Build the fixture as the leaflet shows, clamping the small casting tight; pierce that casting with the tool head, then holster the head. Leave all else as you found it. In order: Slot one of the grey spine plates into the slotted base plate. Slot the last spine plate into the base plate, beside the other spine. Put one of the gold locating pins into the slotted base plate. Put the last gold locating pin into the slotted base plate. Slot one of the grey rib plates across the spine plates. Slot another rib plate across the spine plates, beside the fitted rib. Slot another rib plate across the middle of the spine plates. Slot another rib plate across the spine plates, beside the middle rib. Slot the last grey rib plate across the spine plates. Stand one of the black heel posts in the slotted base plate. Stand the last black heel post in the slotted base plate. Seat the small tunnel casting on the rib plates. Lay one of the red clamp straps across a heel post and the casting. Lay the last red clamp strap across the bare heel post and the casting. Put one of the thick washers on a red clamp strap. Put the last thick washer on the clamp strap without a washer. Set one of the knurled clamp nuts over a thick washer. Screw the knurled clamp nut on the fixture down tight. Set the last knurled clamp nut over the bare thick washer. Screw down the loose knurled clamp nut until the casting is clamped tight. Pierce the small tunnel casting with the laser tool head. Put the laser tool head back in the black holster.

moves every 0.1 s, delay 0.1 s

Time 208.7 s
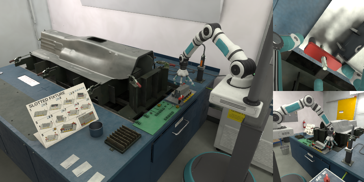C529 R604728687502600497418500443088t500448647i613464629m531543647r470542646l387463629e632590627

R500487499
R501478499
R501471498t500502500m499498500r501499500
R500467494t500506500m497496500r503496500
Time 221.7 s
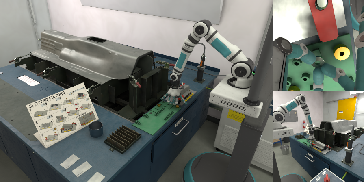C529 R574736616500600499466499406013t500479632i600468640m508510634r494508632l398467638e605578596

R502498500l497499498
R502494500
R501488500
R501479500
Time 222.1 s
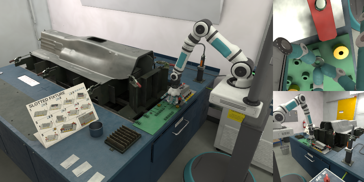C529 R574734616500600499466499406013t500479633i602467639m507510634r494508632l396466637e606577595

R503472502500501500500
R513471508499506499500
R523473515499511499500
R532475521498516499500
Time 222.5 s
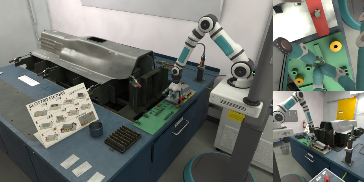C529 R577723619500600499460499408013t500479633i602467639m507510634r494508632l395466636e612570593

R536477524497519498500
R530487519498515498500t500503498i502499498l501500501
R519499512499509499500t500504498i502500499m497496497r502498499l502501501
R509509505500504499500i501500499l502501502
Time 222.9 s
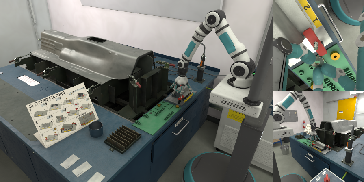C529 R590716627501600496440497420013t500479633i601467639m507510634r494508632l395466636e623563596

R503512502l502501501
R500508500r502498498
R501502499500500500500t500503498
Ri505498496m498497497r502499498l496499497
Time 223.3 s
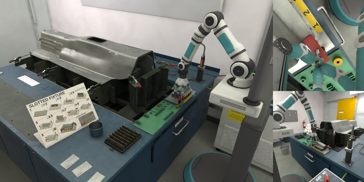C529 R591720628502600495439498421013t500479633i599468641m507510634r494508632l401468641e622566598

R501499500l494498496
Ri506498495
Rl494498496
hold
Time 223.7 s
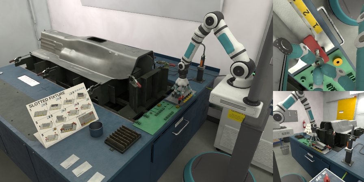C529 R591720628502600495438497421013t500479633i599468640m507510633r494508632l397467638e622566599

R501501499502500500500
R501503499504500500500
R501504499504501500500
R501503499504501500500
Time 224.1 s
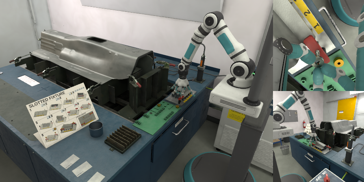C529 R591721628502600499438500421013t500479633i600468640m507510633r494508632l395466636e621566598

R501502500
R501500500
hold
hold
R501500500
